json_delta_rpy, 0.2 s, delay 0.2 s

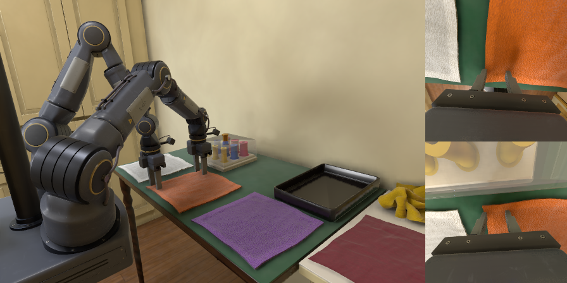R 550 96 16, -1 0 -100, 0 -100 0, 40. L 351 101 18, 0 0 -100, 0 -100 0, 41. Base. Camera -9 -745 412, 58 77 -27, 79 -61 -7

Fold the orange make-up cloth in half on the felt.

{"left": {"position": {"x": -0.7, "y": -0.2, "z": -2.3}, "grip": 0.35}}
